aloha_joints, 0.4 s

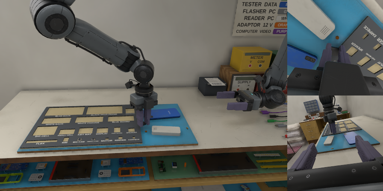R joints -14 35 -47 46 -57 75 136, 86 -206 115, 37 93 0, 93 -37 0, 94. L joints 21 31 -88 92 -39 -54 -54, 186 112 43, 0 0 -100, -6 100 0, 20. Torso joints 692. Base. Camera -499 472 499, 81 -42 -40, -46 -89 1
[0.366, 0.550, -1.538, 1.602, -0.688, -0.942, -0.948, 0.21, -0.244, 0.612, -0.827, 0.811, -0.994, 1.316, 2.368, 1.00, 0.692, 0.000, 0.000, 0.000]

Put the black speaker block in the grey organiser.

[0.457, 0.622, -1.670, 1.639, -0.642, -0.868, -1.195, 0.17, -0.244, 0.613, -0.826, 0.811, -0.994, 1.315, 2.368, 1.00, 0.692, 0.000, 0.000, 0.000]
